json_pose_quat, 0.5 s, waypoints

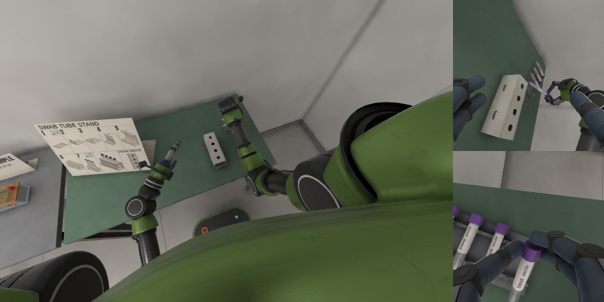R 615 -299 98, 2 -49 -87, -98 -19 8, 9, tips 0 -13 144, 12 9 144, -12 18 147. L 444 75 225, 75 -48 -45, 17 -52 84, 93, tips 0 56 146, 12 -55 146, -12 -54 147. Base. Camera 92 -22 832, 42 -16 -89, -36 -93 0
{"right": {"position": [0.615, -0.299, 0.098], "rotation": [0.187, 0.753, -0.608, 0.167], "gripper": 0.009, "thumb": [0.000, -0.013, 0.144], "index": [0.012, 0.009, 0.144], "middle": [-0.012, 0.018, 0.147]}, "left": {"position": [0.444, 0.075, 0.225], "rotation": [0.407, 0.807, 0.272, 0.330], "gripper": 0.093, "thumb": [0.000, 0.056, 0.146], "index": [0.012, -0.055, 0.146], "middle": [-0.012, -0.054, 0.147]}, "base": [0.000, 0.000, 0.000]}

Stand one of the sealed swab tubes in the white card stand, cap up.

{"right": {"position": [0.599, -0.256, 0.151], "rotation": [0.159, 0.812, -0.414, 0.380], "gripper": 0.000, "thumb": [0.000, -0.009, 0.143], "index": [0.012, 0.009, 0.145], "middle": [-0.012, 0.009, 0.144]}, "left": {"position": [0.443, 0.075, 0.225]}}
